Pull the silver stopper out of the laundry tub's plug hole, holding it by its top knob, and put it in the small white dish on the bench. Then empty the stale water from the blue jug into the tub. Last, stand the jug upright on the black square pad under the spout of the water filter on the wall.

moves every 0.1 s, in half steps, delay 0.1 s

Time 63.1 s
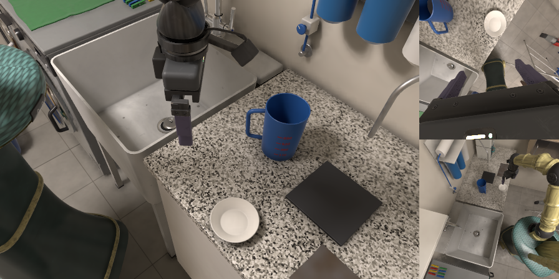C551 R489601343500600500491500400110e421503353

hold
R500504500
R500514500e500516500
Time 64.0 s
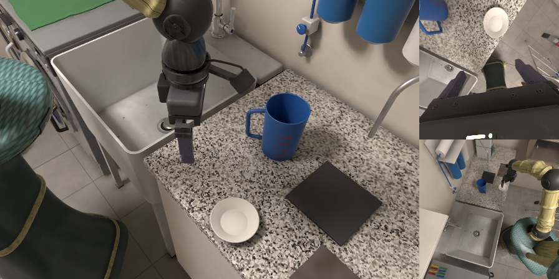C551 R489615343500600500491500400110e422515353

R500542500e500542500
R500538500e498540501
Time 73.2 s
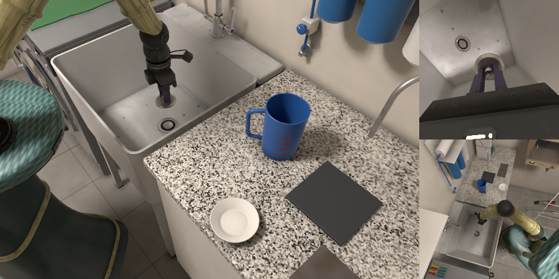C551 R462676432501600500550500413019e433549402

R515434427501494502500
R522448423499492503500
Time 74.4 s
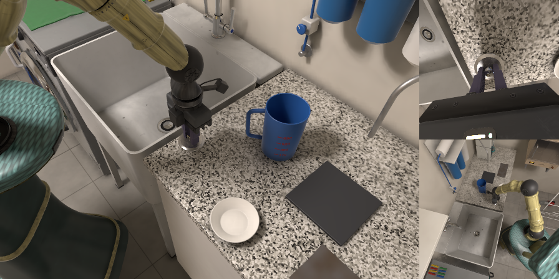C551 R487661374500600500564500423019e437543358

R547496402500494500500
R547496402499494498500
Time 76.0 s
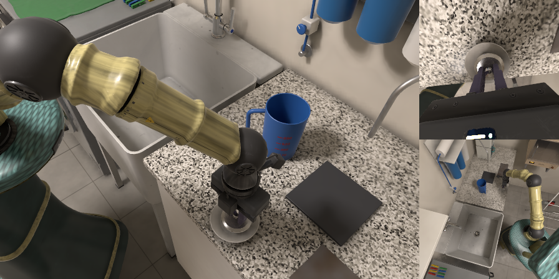C551 R510665328500600500571500430019e445562331

R499500503
R498504501
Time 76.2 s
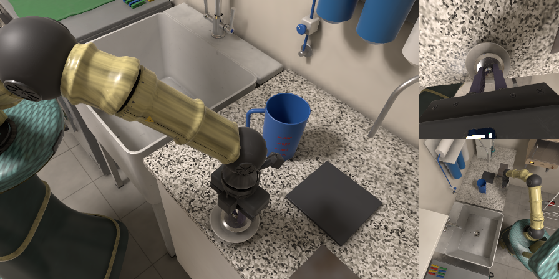C551 R510665328500600500571500430019e445562331

R496508499
R496510499
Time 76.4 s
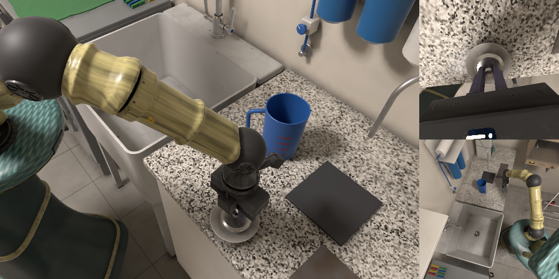C551 R510666328500600500571500430019e445562331

R497510499
R499512498
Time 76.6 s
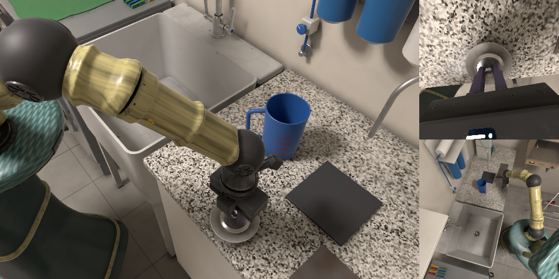C551 R510667328500600500571500430019e446562331

R499512498
R500510500
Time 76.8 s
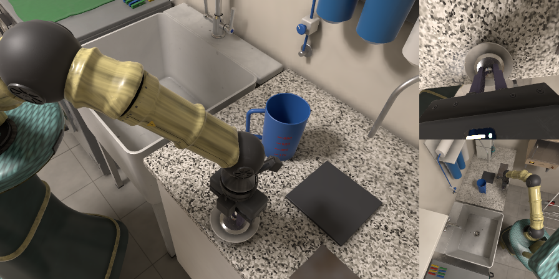C551 R510669328500600500571500430019e446563331

R500508500
R500510500
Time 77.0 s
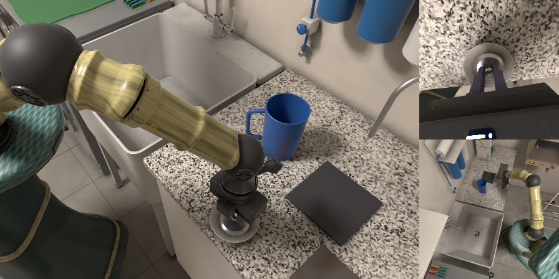C551 R510670328500600500571500430019e446564331

R500510500
R498498501
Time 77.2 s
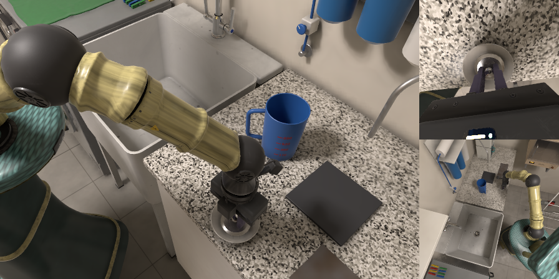C551 R510671328500600500571499430019e447564331

R496496501
R499496498
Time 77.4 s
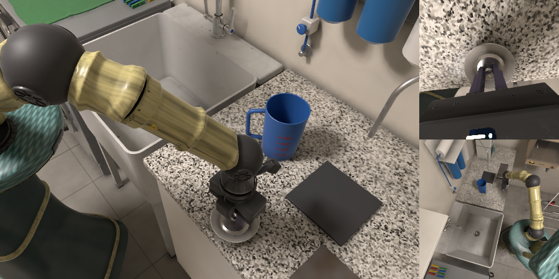C551 R509670329500600500571500430019e446564331

hold
R501498497
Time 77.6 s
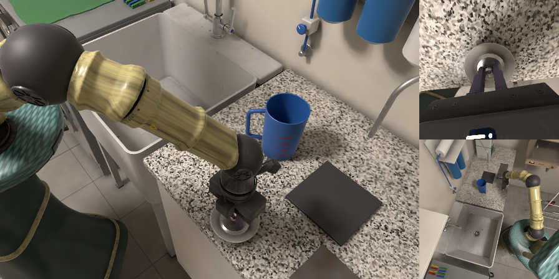C551 R509670328500600500571500430019e446564331

hold
R500500500500500500527
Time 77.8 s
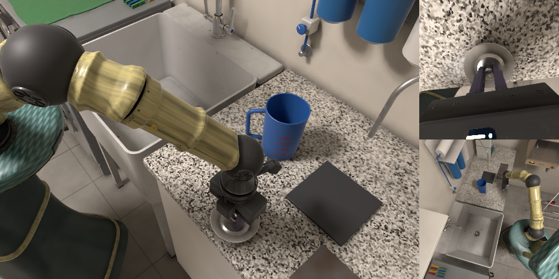C551 R510670328500600500571500430019e446564331

hold
hold
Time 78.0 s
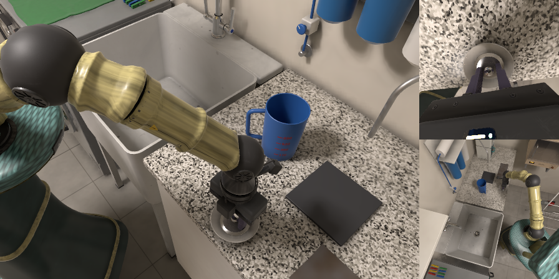C551 R510670328500600500571500430046e447564331

hold
R498498501
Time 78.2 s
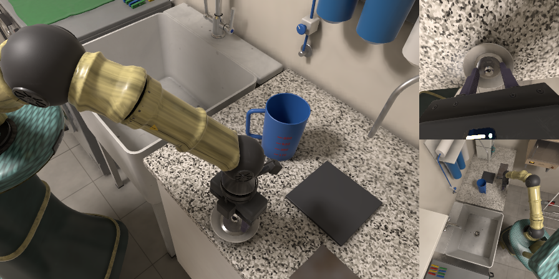C551 R510670328500600500571500430046e447564331

R498492501
R499484503500498500503
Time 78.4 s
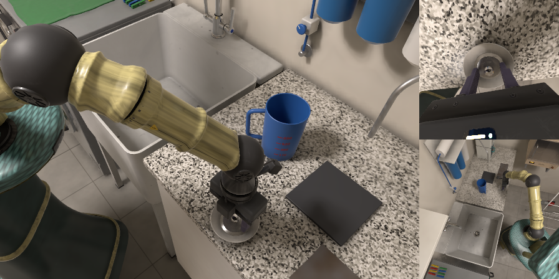C551 R510670328500600500571500430046e446564331

R501476502502498499500
R504470505505498496512
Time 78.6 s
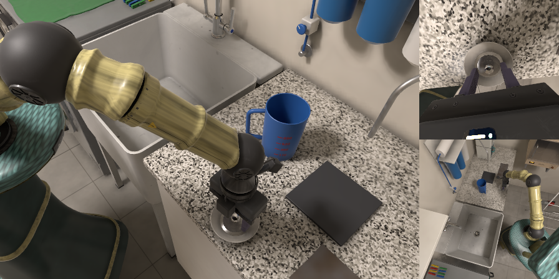C551 R509667328500600500571500430049e445562331

R510466511511496494500
R515464518514492493519
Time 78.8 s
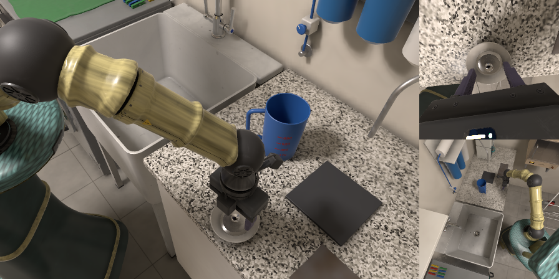C551 R510664329502600504572501431061e444561329

R520468523520490489500
R524476526525488487518
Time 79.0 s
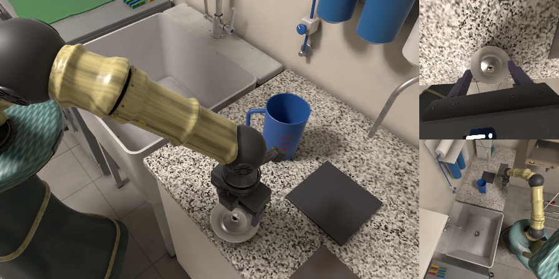C551 R513660332506599511575503434080e442561327

R524482528529486486500
R527484529530486483510
